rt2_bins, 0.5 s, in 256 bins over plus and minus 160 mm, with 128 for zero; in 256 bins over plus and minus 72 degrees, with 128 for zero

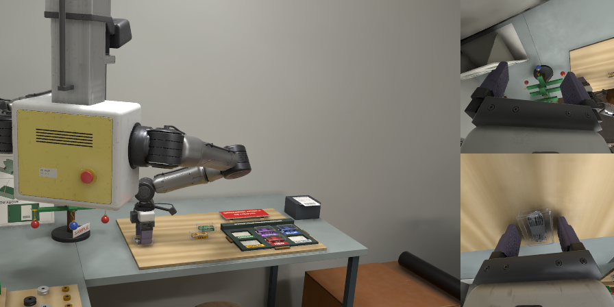R 331 -94 794, 0 0 -100, -86 -51 0, 67. L 585 272 1085, 0 0 -100, 0 -100 0, 94. Base. Camera -1318 -595 1493, 97 12 -22, 14 -99 7

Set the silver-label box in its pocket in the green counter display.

0 128 128 128 128 128 128 126 128 128 128 128 128 128 0 128 128 128
